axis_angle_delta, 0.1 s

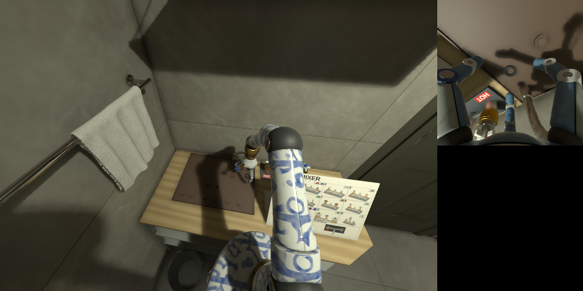R 580 95 63, -1 1 -100, 94 35 0, 93, tips 0 -60 147, 46 26 146, -44 25 146. Base. Camera 20 166 833, 70 13 -71, 18 -98 0

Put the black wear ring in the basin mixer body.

gripper: 7.3; thumb: 0.0 0.9 0.0; index: -1.0 -0.6 -0.4; middle: 1.1 -0.6 -0.6
base: 0.0 0.0 0.0
